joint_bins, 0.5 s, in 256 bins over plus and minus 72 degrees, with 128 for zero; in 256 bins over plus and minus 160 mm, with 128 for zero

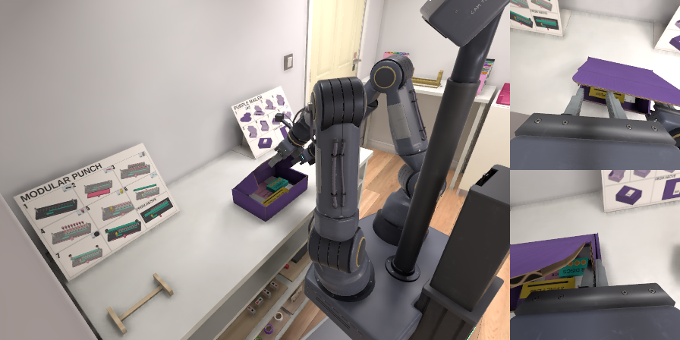R joints -40 35 -36 122 1 -16 1, 538 -132 951, 74 11 -66, 12 -99 -3, 2. L joints -69 25 -32 109 -46 50 81, 449 53 1069, 56 21 -80, 30 -95 -4, 42. Torso joints 510. Base. Camera -223 629 1594, 69 -49 -54, -61 -79 -6

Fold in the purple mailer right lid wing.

133 134 131 136 125 104 128 0 153 140 146 90 169 154 82 157 128 128 128 128
